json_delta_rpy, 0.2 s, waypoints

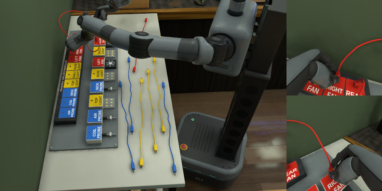R 762 -60 79, 22 52 -83, 85 -52 -10, 0, tips 17 37 123, 25 60 125, 6 45 121, -14 43 57. L 800 159 80, 46 -40 -79, -55 -83 10, 0, tips 16 -37 124, 25 -59 126, 6 -44 122, -14 -44 56. Base. Camera 31 1182 1040, 23 -63 -74, -94 -35 0

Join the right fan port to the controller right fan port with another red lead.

{"right": {"position": {"x": -0.3, "y": -1.0, "z": -6.1}, "rotation": {"roll": 1.1, "pitch": -0.1, "yaw": 0.0}, "thumb": {"thumb_x": 4.5, "thumb_y": 17.4, "thumb_z": -6.2}, "index": {"index_x": -1.0, "index_y": -15.9, "index_z": -6.0}, "middle": {"middle_x": 0.0, "middle_y": -1.9, "middle_z": -1.1}, "ring": {"ring_x": 0.1, "ring_y": -0.5, "ring_z": -0.5}}, "left": {"position": {"x": -0.2, "y": 1.0, "z": -6.3}, "rotation": {"roll": 0.4, "pitch": 0.2, "yaw": 0.0}, "thumb": {"thumb_x": 4.6, "thumb_y": -20.5, "thumb_z": -7.7}, "index": {"index_x": -1.9, "index_y": 17.4, "index_z": -6.9}, "middle": {"middle_x": 0.0, "middle_y": 5.0, "middle_z": -3.1}, "ring": {"ring_x": 0.1, "ring_y": 0.3, "ring_z": -0.7}}}
